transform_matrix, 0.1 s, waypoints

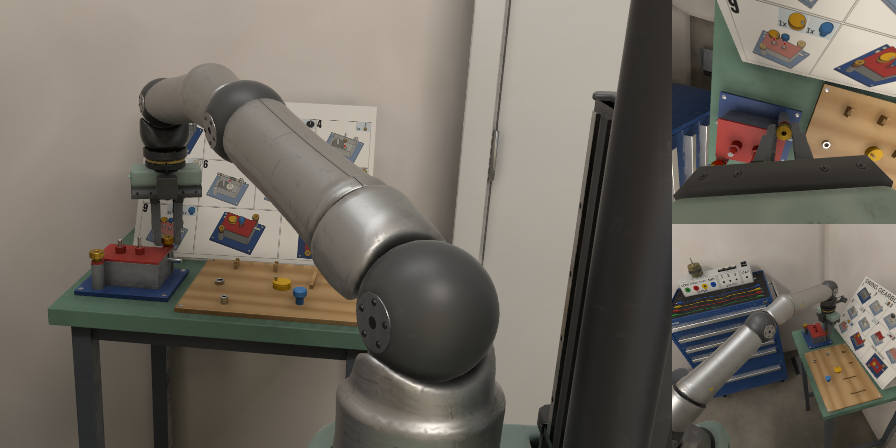R 413 -629 62, 0 0 -100, -96 -28 0, 20. Base. Camera 103 604 502, 2 -95 -31, -100 -4 4
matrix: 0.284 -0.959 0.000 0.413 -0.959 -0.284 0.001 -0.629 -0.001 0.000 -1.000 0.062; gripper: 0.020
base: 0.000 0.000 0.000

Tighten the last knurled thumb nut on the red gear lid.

matrix: 0.288 -0.958 0.000 0.414 -0.958 -0.288 0.001 -0.629 -0.001 0.000 -1.000 0.061; gripper: 0.030
